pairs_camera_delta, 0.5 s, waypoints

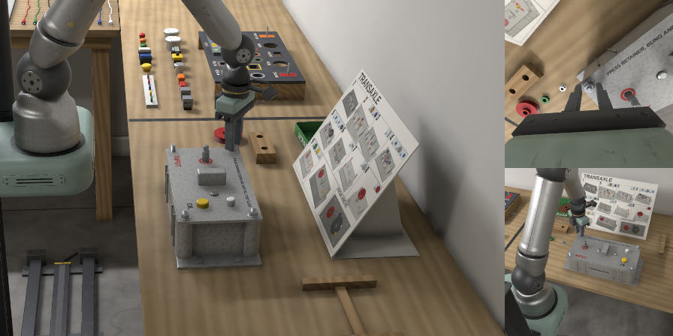R -44 -60 1948, -6 89 46, -41 40 -82, 27. Camera 957, 6 -89 -46

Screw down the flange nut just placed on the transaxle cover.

position x=+0 y=+0 z=+0 grip=-27
